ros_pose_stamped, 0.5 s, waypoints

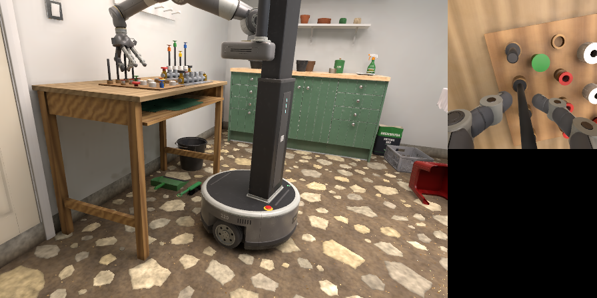R 698 304 931, -8 0 -100, -100 0 8, 27, tips 0 -26 176, 30 125 157, 0 24 178, -30 122 159. Base. Camera -606 1357 999, 48 -81 -32, -85 -52 5
pose: {position: {x: 0.6976, y: 0.3041, z: 0.9307}, orientation: {x: 0.707, y: -0.706, z: -0.028, w: 0.028}}
gripper: {position: 0.0267}
thumb: {thumb_x: 0.0000, thumb_y: -0.0262, thumb_z: 0.1758}
index: {index_x: 0.0303, index_y: 0.1247, index_z: 0.1567}
middle: {middle_x: 0.0000, middle_y: 0.0238, middle_z: 0.1780}
ring: {ring_x: -0.0303, ring_y: 0.1222, ring_z: 0.1593}
base: {forward: 0.0000, left: 0.0000, turn_left: 0.000}

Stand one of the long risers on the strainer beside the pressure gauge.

gripper: {position: 0.0141}
thumb: {thumb_x: 0.0000, thumb_y: -0.0214, thumb_z: 0.1758}
index: {index_x: 0.0303, index_y: 0.1247, index_z: 0.1577}
middle: {middle_x: 0.0000, middle_y: 0.0179, middle_z: 0.1781}
ring: {ring_x: -0.0303, ring_y: 0.1252, ring_z: 0.1573}
base: {forward: 0.0002, left: 0.0000, turn_left: 0.000}
